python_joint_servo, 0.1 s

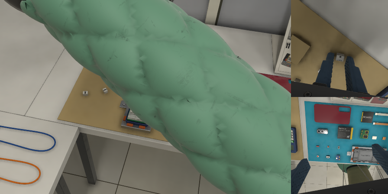R joints 92 20 -70 114 -80 108 -85, 593 81 1110, 0 0 -100, 0 -100 0, 110. L joints -58 133 31 95 111 -56 38, 806 447 822, 0 0 -100, 13 -99 0, 21. Torso joints 580. Base. Camera 98 547 1458, 64 -7 -77, -8 -100 2
right.servo_j([1.604, 0.349, -1.216, 1.982, -1.397, 1.892, -1.476])
right.gripper.move(0.110)
left.servo_j([-1.012, 2.324, 0.541, 1.659, 1.946, -0.972, 0.665])
left.gripper.move(0.021)
torso.move(0.580)
base.move(0.000, 0.000, 0.000)

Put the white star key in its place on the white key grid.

left.servo_j([-1.014, 2.324, 0.541, 1.658, 1.947, -0.972, 0.664])
left.gripper.move(0.011)
